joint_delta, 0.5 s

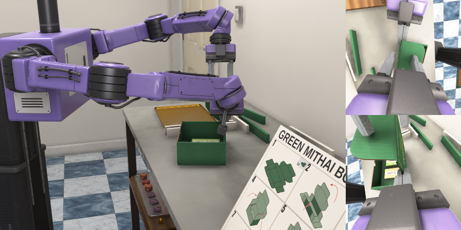R joints 90 30 78 70 -14 -64 -60, 592 -5 163, -6 82 -57, 100 7 0, 5. L joints 103 28 86 76 -37 -94 -12, 579 49 256, 2 -37 -93, -100 -4 0, 48. Torso joints 756. Base. Camera 607 -1303 539, -13 95 -27, 99 13 -3

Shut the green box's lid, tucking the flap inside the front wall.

R502502499502500502504509 L470525501543462530495501 T499 B500500500
